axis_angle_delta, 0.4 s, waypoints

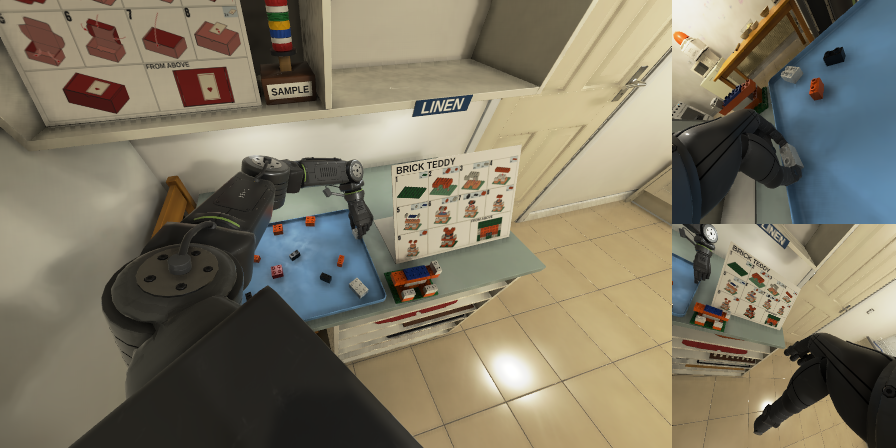R 351 -240 366, 0 0 -100, 92 39 0, 81, tips 13 -10 103, 18 89 104, 3 90 105, -11 90 102, -24 88 86. L 505 327 27, 0 0 -100, 38 93 0, 17, tips 13 -18 104, 13 -58 105, 5 -37 62, -9 -34 55, -18 -33 50. Base. Head 43 49. Camera 110 53 612, 48 45 -75, 68 -73 0

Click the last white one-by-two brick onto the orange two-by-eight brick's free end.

right position: 0.0 0.0 0.0; rotation: 0.94 -0.35 -0.03 0.1; thumb: 0.0 0.0 0.0
left position: -3.3 -5.4 4.0; rotation: 0.03 0.00 -1.00 3.9; gripper: 0.0; thumb: 0.3 -3.2 -1.2; index: 0.5 3.2 -1.4; middle: 0.0 0.0 -0.5; ring: 0.0 0.0 -0.4; little: 0.1 0.0 -0.4
base: 0.0 0.0 0.0
head: -0.1 0.0
